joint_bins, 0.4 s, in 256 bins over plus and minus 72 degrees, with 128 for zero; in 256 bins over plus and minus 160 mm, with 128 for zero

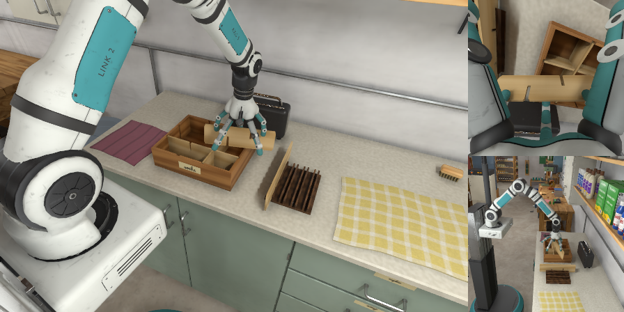R joints 1 36 100 4 44 -67, 611 -1 182, 0 5 -100, 46 89 4, 150, tips 0 -119 127, 112 -37 129, 48 69 146, -27 37 150, -81 -24 146. Torso joints 868. Base. Camera -35 -370 717, 66 39 -64, 53 -85 2

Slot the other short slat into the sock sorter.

115 131 125 130 128 78 217 128 128 128 128 128 128 128 128 128 128 128 128 128 128 128 128 128 128 128
